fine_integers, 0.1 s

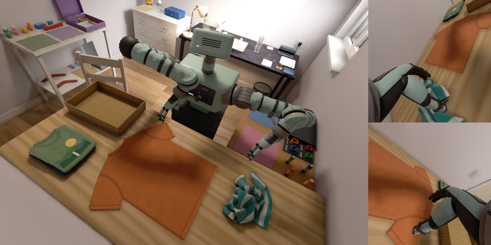R 379 -27 183, 0 1 -100, 91 -41 0, 72, tips 13 -1 105, 18 82 106, 3 85 105. L 344 387 194, 0 1 -100, -91 41 1, 72, tips 13 1 105, 18 -82 106, 4 -85 105. Base. Camera 873 245 794, -62 -24 -75, -49 86 12
37894,-2713,18270,-26317,-17063,-27,7209,1281,-126,10536,1768,8154,10575,343,8531,10524,34428,38700,19417,-17114,26316,126,7206,1300,127,10537,1768,-8158,10574,351,-8520,10521,0,0,0

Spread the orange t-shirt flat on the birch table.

37138,-3674,16934,-27381,-15308,-9,6901,1281,-26,10436,1768,7854,10575,343,8031,10524,35171,36278,17736,-15269,27505,16,6898,1300,27,10437,1768,-7858,10574,351,-8020,10521,-7,0,0
